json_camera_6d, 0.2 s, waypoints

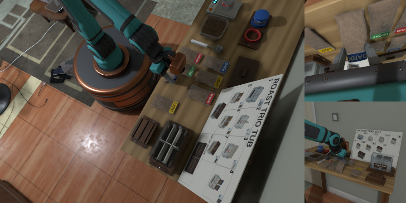R 98 -109 887, 57 51 64, 51 -83 21, 46. Camera 1640, -18 -35 -92
{"arm": {"position": [0.098, -0.109, 0.887], "rotation": [-0.642, -0.214, 0.737, 0.514, -0.833, 0.205], "gripper": 0.046}}

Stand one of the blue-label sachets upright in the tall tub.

{"arm": {"position": [0.087, -0.116, 0.882], "rotation": [-0.546, -0.131, 0.827, 0.513, -0.833, 0.206], "gripper": 0.046}}
